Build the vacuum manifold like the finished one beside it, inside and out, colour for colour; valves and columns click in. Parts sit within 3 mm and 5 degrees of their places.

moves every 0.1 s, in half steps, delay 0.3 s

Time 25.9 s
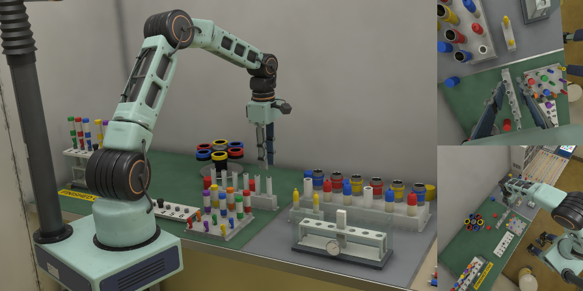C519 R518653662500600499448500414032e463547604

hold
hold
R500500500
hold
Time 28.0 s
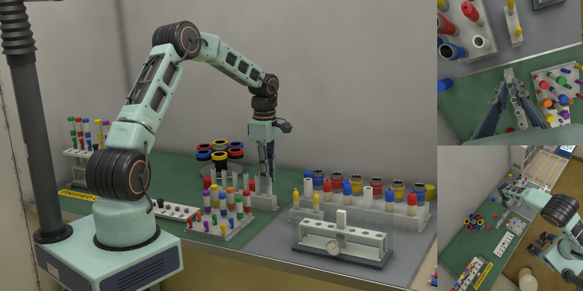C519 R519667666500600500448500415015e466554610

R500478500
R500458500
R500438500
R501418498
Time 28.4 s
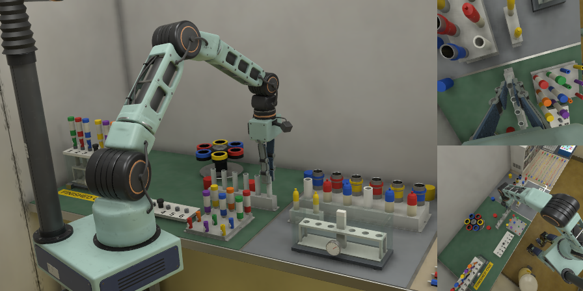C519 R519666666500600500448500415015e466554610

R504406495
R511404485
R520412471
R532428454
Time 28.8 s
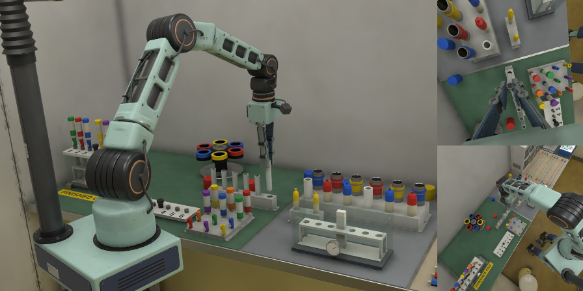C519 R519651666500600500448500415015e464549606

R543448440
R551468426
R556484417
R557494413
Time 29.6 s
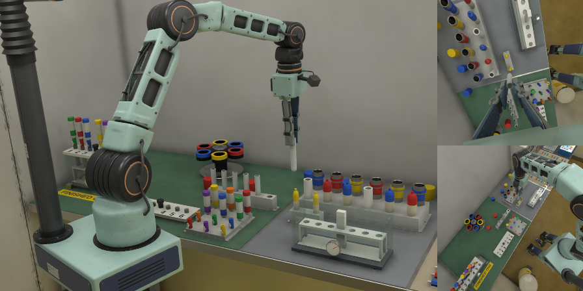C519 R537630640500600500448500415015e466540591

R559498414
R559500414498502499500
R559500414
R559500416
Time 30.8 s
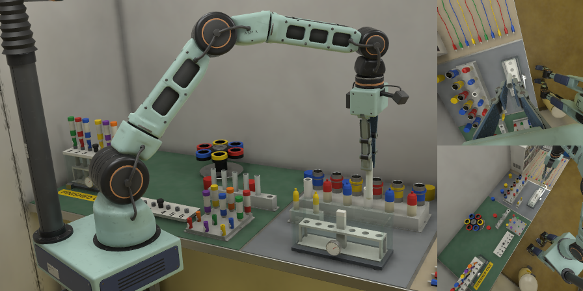C519 R576629585500600500447500415015e489547574

R503564497
R500558500
R500540500
R499520502
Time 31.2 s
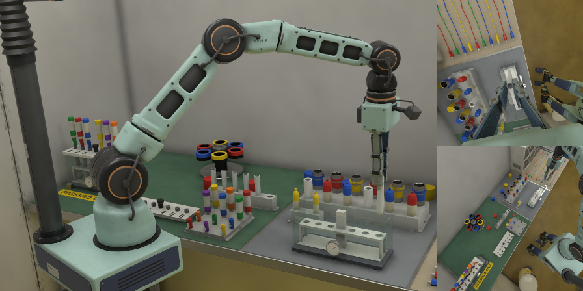C519 R580638579500600500447500415015e494550572

hold
hold
R500500500
hold
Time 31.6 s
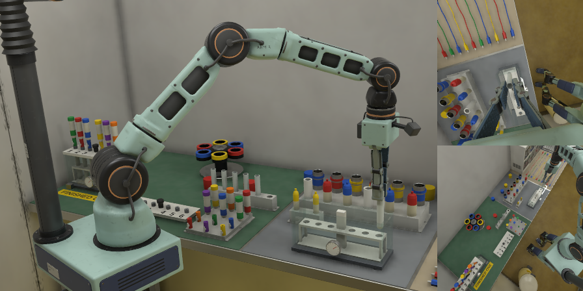C519 R580646579500600500447500415015e495552573

hold
R499506502
R496514505
R498522506
R499528502
R500536500
R500542500
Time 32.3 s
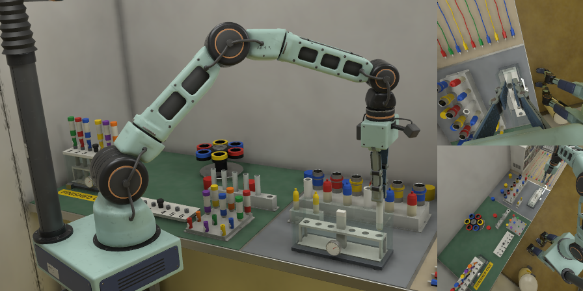C519 R580647580500600500447500415015e495552574

R498548499
R499550497
R501540498
R500526500
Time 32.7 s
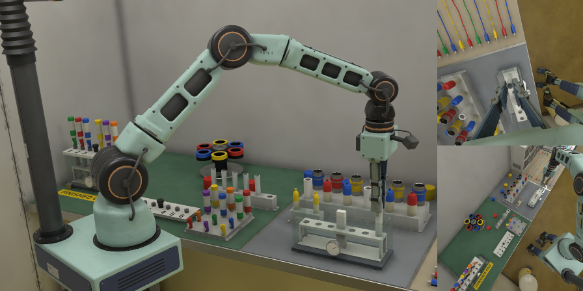C519 R580655580500600500447500415015e497555574

hold
hold
R500500500
hold
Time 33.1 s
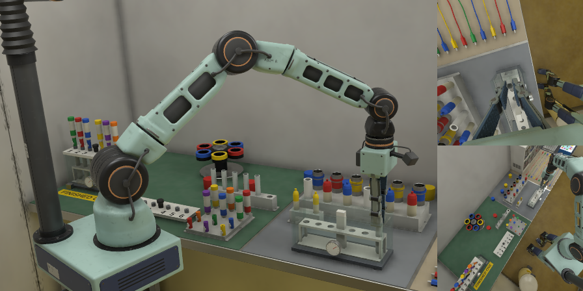C519 R580664580500600500447500415015e499557575

R500500500500502500512
hold
hold
hold
hold
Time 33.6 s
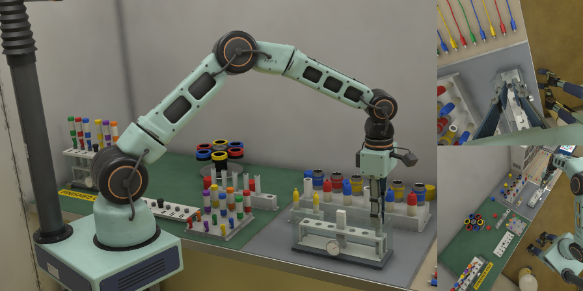C519 R580664580500600500447500415017e499557575

hold
hold
hold
hold
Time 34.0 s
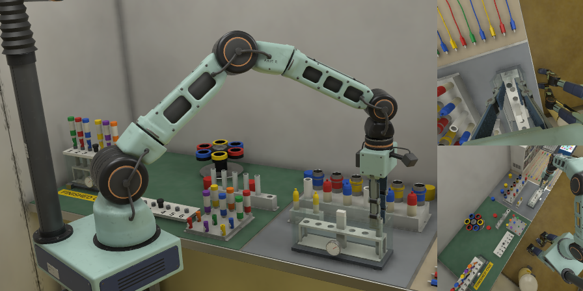C519 R580664580500600500446500416027e499557575

hold
hold
hold
hold
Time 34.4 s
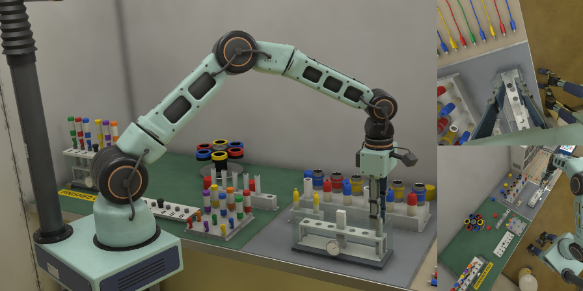C519 R580664580500600500446500416027e499557575

hold
hold
R500490500
R500476500
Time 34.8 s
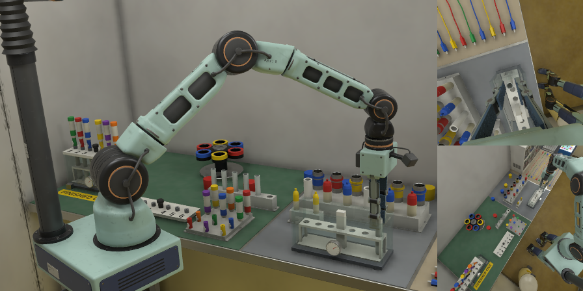C519 R580664580500600500446500416027e499557575

R499458502
R496444505500500500505
R486448517
R477462532
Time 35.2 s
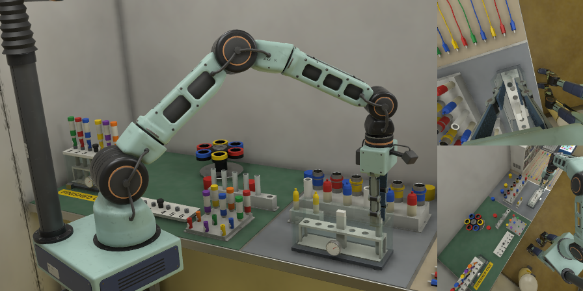C519 R580662580500600500446500416027e499556575

R462482551
R451494568
R441498580
R436500587
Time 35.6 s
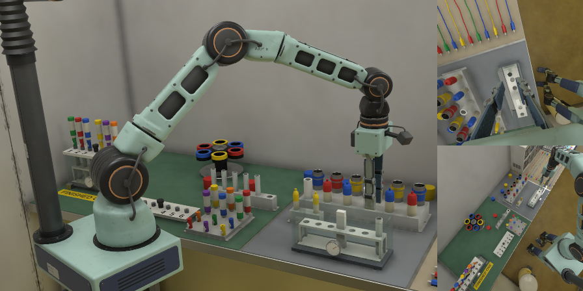C519 R577651584501600500446500416032e494551576

R436502588
R436502588502498501500
R436502587
R436500587
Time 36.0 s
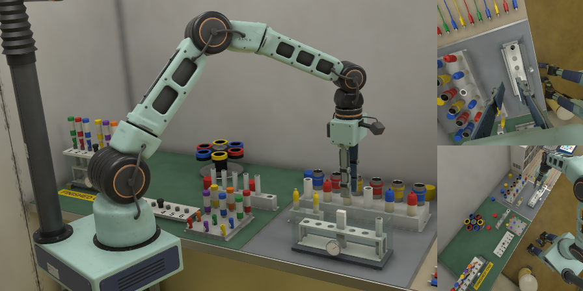C519 R564650601501600500446500416032e485546582

R436500588499500502500
R436500588e465500537
R436502588
R436502588
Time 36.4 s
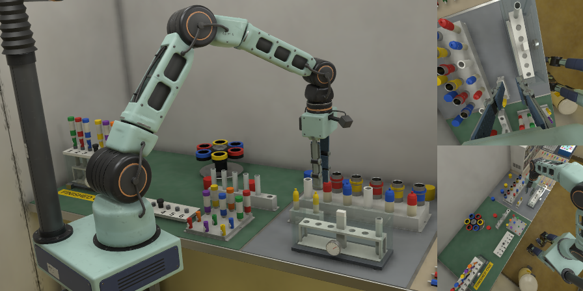C519 R549651620501600500447501415032e476543588

R436502587
R436500587500498500500
R436500588
R436502588
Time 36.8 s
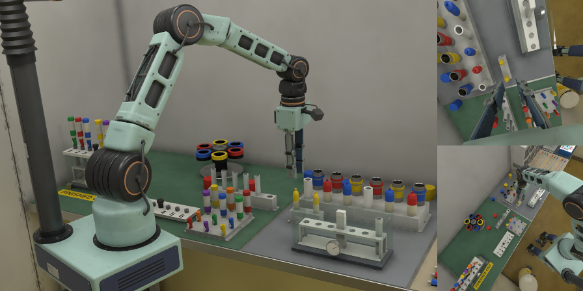C519 R537651637500600500447500415032e468544595

R442502580
R451506568
R462518551
R474530534
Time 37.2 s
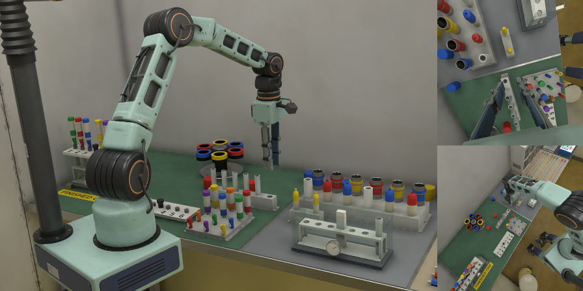C519 R520651659500600500448500415032e462546603

R488536517
R498536506
R500524500
hold
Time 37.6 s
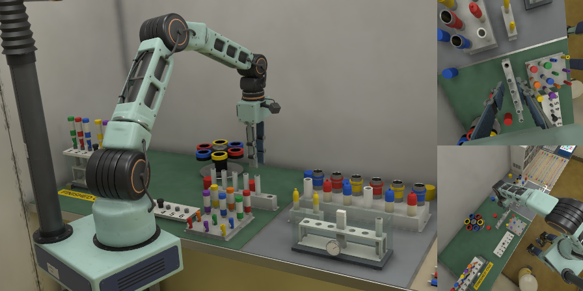C519 R511655670500600499448499415032e459550609

hold
hold
hold
R500506500
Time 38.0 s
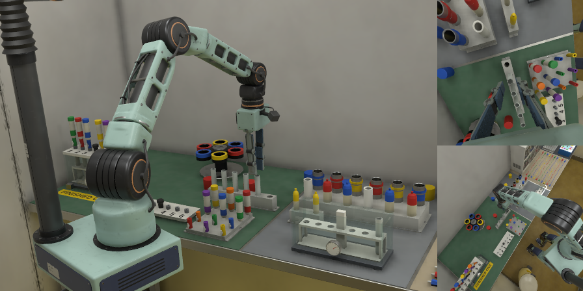C519 R511660671500600500448500415032e460552610

R500512500
R500522500
R500528500
R500528500
R500522500
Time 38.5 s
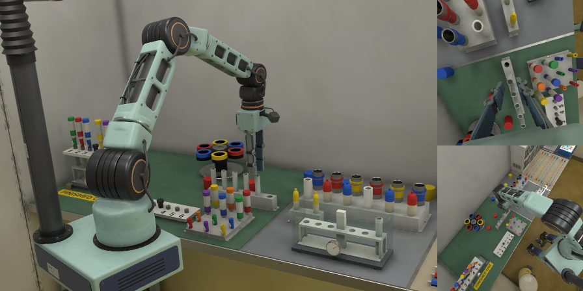C519 R511661671500600500448500415032e460552610

R501514498
R500506500
hold
R500500500500500500481
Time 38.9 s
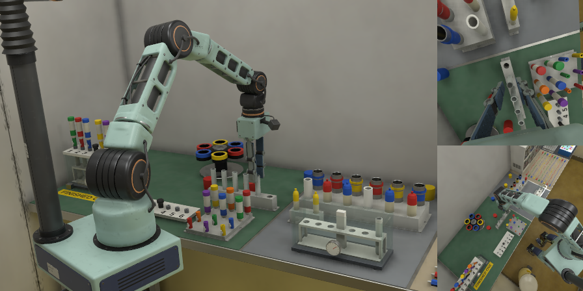C519 R511667671500600500448500415032e461554612

hold
hold
hold
hold
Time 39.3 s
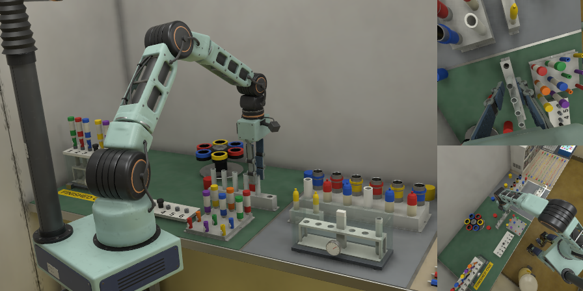C519 R511668671500600500448500415032e461554612

hold
R500490500500500500497
R500478500
R500458500
R500438500
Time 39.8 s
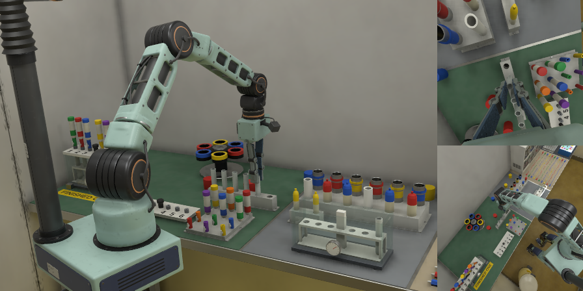C519 R511668671500600500448500415015e461554612

R501418498
R502408494
R512410483
R523420469
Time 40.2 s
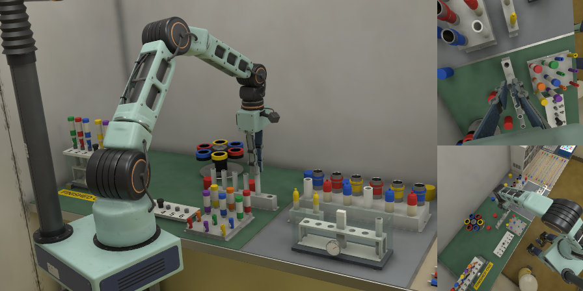C519 R511659671500600500448500415015e460551610

R535438450
R544456436
R551476426
R556488417
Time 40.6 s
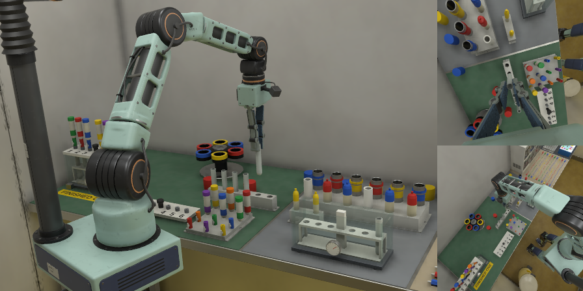C519 R513639667500600500448500415015e458545603

R559494416
R559496416
R559496416
R559496414
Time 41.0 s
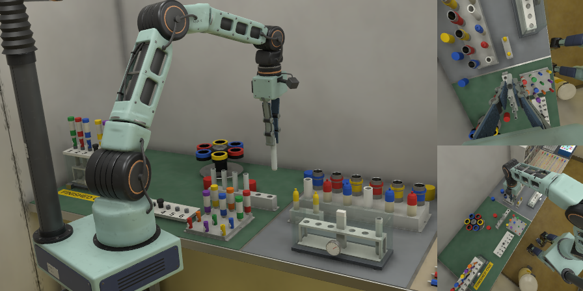C519 R525633651500600500448500415015e461540595

R559496414500502500500
R559494416
R559494416
R559496414
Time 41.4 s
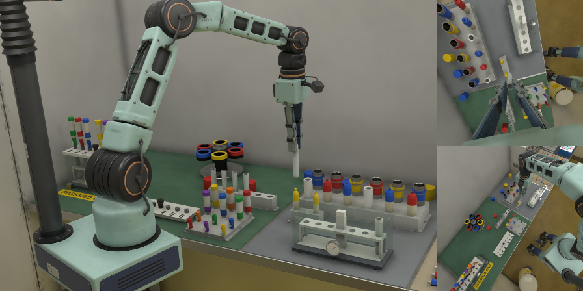C519 R538632633500600500448500415015e466538588

R559496414
R559496414
R559496416
R558496420
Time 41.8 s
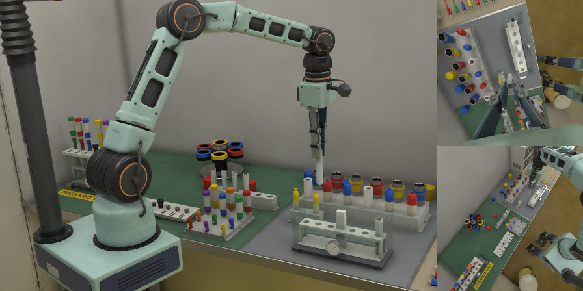C519 R552631614500600500447500415015e472539583

R551498426
R543502438
R531518457
R519534475
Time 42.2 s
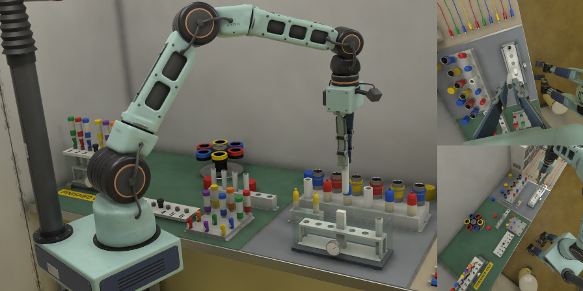C519 R565630595500600500447500415015e481542578

R508552488
R501562496
R500556500
R500540500
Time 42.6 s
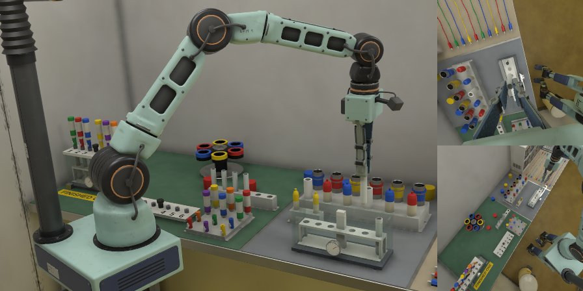C519 R572633585500600500447500415015e487545575

R500520500
R500508500
hold
hold
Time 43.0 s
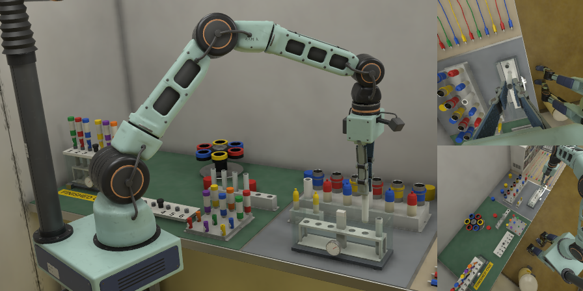C519 R573645585500600500447500415015e489548576

hold
R500506500500502500500
R500516500
R500524500
R502528501
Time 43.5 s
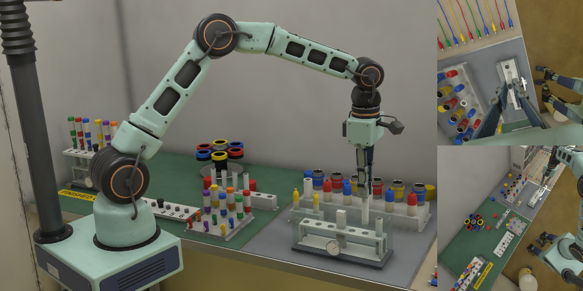C519 R573646585500600500447500415015e490548576

R502532501
R500540500
R498548499
R498550499
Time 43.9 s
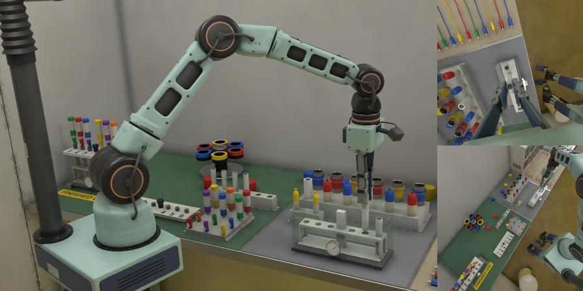C519 R573651585500600500446500416015e491549577

R500540500
R500526500
R500512500
hold
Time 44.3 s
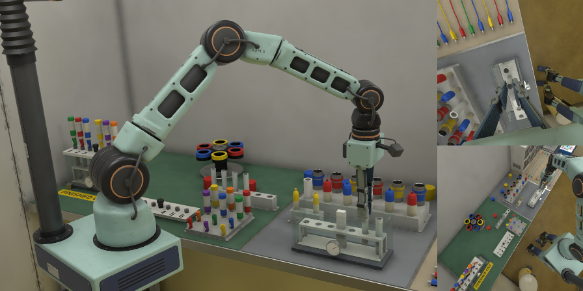C519 R573661585500600500446500416015e494552578

hold
R500498500500500500512
hold
hold
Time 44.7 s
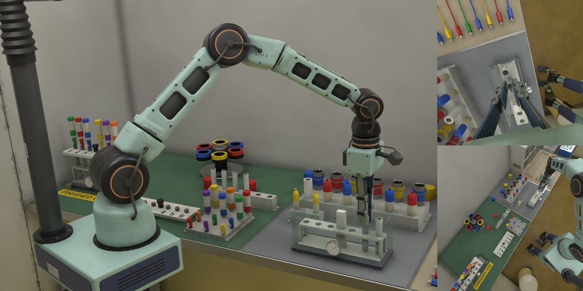C519 R573664585500600500446500416015e495554578

hold
hold
hold
hold
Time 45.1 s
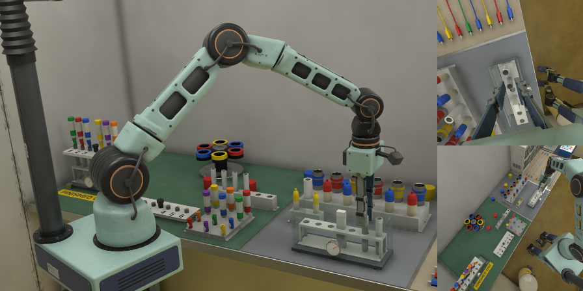C519 R573664585500600500446500416027e495554578

hold
hold
hold
hold
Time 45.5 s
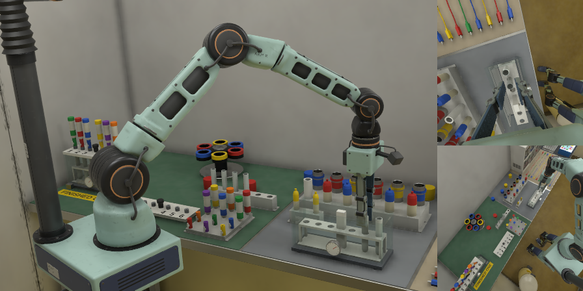C519 R573664585500600500446500416027e495554578

R500490500
R500476500
R499456502
R496444505500500500505
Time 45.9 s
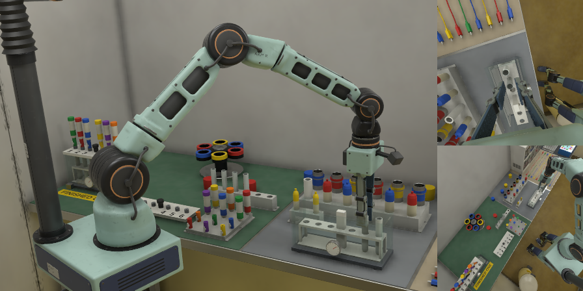C519 R573664585500600500446500416027e495554578

R486448517
R475462532
R460482552
R448494569
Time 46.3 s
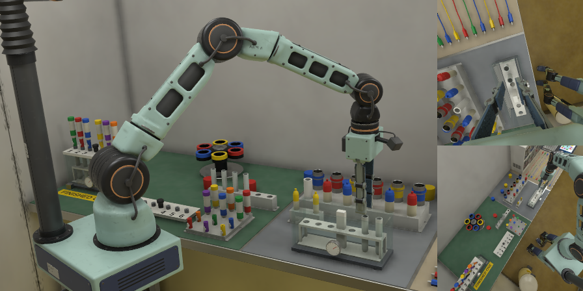C519 R572654585500600500446500416033e492550577

R441500580
R436502587
R436500588e457488535
R436500588500498500500
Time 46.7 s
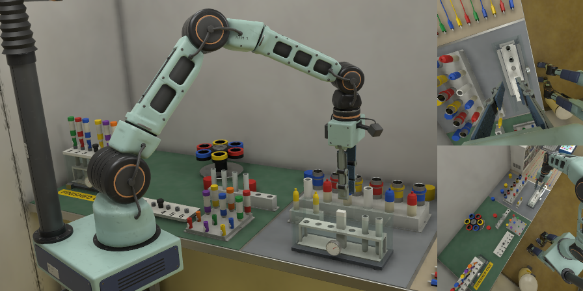C519 R564650596500600500446500416032e484545581

R433502590
R434502586
R436502587
R436502588
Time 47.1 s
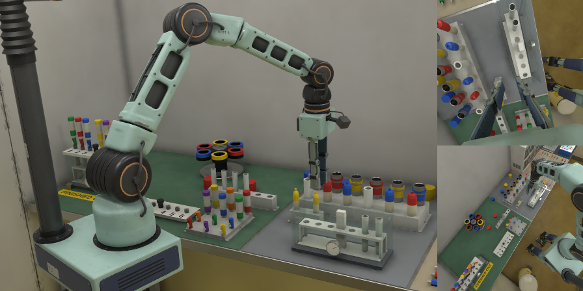C519 R548650617501600500447500415032e475542587

R433500590
R434500588
R434502588
R436502588
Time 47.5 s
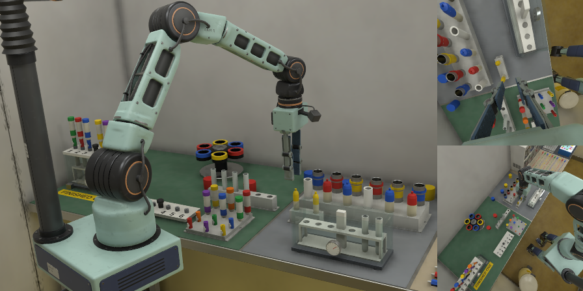C519 R534651634500600500447500415032e467542593

R436502588500498500500
R436502587
R441502580
R448504569
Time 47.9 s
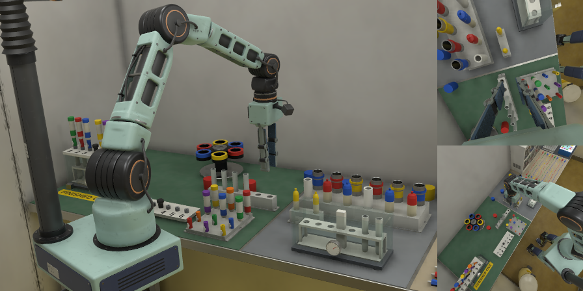C519 R518651656500600500447500415032e460543600

R462516551
R474530536
R488538517
R496536507
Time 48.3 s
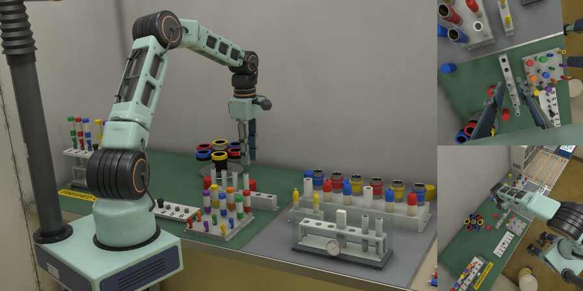C519 R505652673500600499448500415032e455548608

R500524500
hold
hold
hold
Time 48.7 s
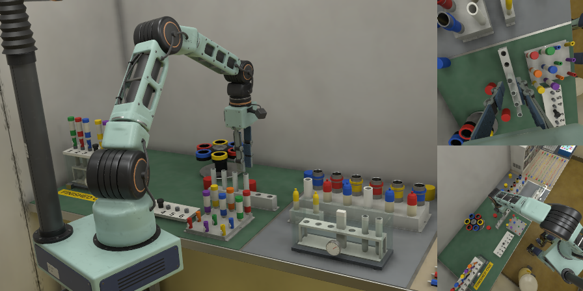C519 R502660676500600500448500415032e455551612

R500506500
R500512500
R500522500
R499528502
R499528502
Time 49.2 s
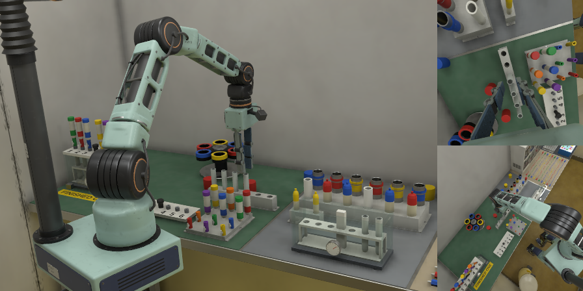C519 R502660676500600500448500415032e455552612

R499522502
R500514500
hold
hold
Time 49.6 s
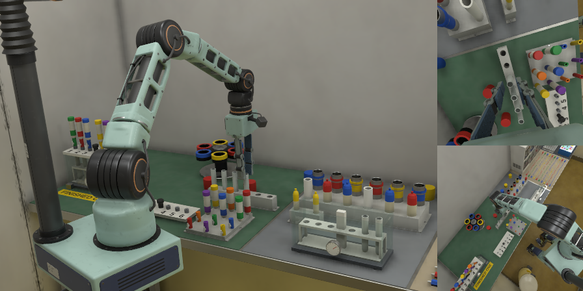C519 R502666676500600500448500415032e456554614

R500500500500498500481
hold
hold
hold
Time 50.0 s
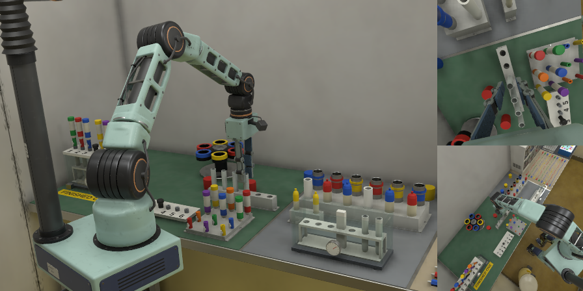C519 R502668676500600500448500415032e456555614

hold
hold
R500490500500500500497
R500476500
R500456500
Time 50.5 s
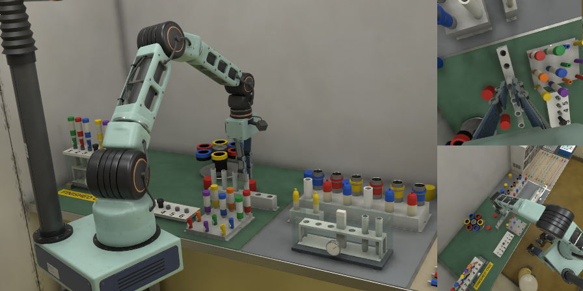C519 R502668676500600500448500414015e456555615

R500438500
R501418498
R504406493
R512408483
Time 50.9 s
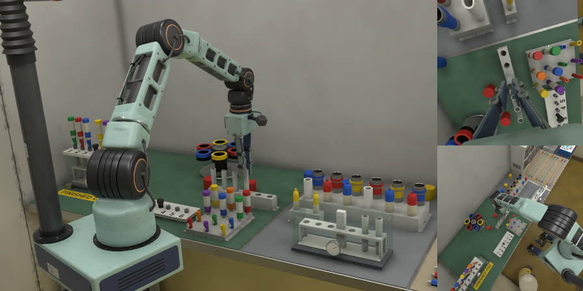C519 R502663676500600500448500414015e456553613

R523420468
R535442450
R544458436499502502500
R554476423
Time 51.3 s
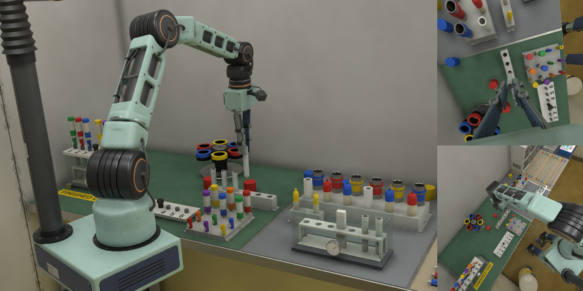C519 R503643674500600500448500414015e454546607

R559490416
R559496414
R559496414
R561496417
